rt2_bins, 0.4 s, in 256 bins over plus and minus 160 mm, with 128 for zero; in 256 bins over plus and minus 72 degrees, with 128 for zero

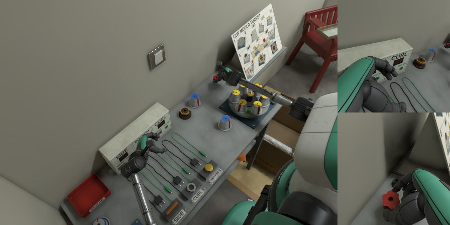R 623 -498 57, 62 8 -78, 13 -99 0, 19, tips 15 22 124, 17 69 126, 6 44 66, -10 40 58, -21 40 53. L 555 71 163, -25 -66 -71, -94 35 0, 54, tips 15 -12 125, 24 -81 126, 7 -81 125, -10 -40 66, -22 -39 59. Base. Camera 145 384 1000, 45 -43 -78, -77 -63 -10

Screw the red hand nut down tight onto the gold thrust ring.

0 74 137 172 128 128 138 243 128 128 128 128 128 128 128 129 126 128 128 127 128 129 127 128 128 128 128 128 128 111 128 128 128 128 128 128 128 128 128 128 128 128 128 128 128 128 128 128
